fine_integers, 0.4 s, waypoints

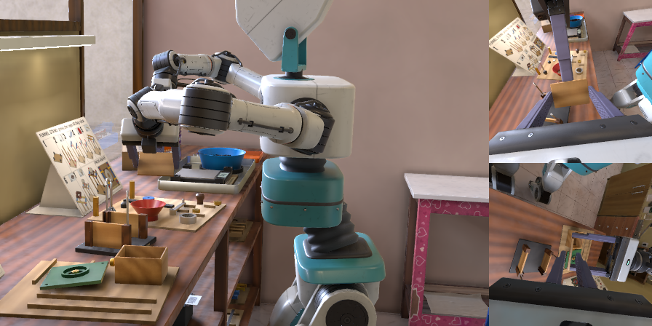R 400 -32 270, 0 64 -77, 0 77 64, 25. L 400 6 237, 0 -77 -64, -100 0 0, 88. Base. Camera 180 1709 573, 0 -98 -19, -100 -1 3
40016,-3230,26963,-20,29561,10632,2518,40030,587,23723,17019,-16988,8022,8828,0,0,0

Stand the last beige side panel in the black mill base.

40041,-1717,25195,-11,29561,10630,2518,40025,613,23711,17017,-17027,7998,7512,0,2,-3
